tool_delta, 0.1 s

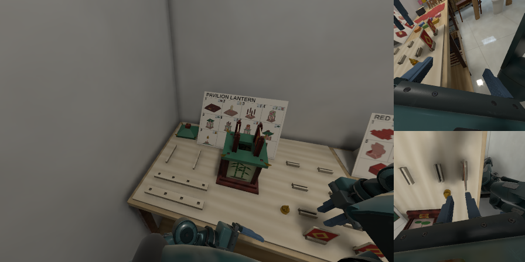R 377 452 176, -16 99 6, -14 4 -99, 26. L 153 532 93, 90 39 -21, -41 55 -73, 110. Base. Camera 591, 0 62 79, 100 0 0

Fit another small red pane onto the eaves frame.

R514517517499496515500 L500500500
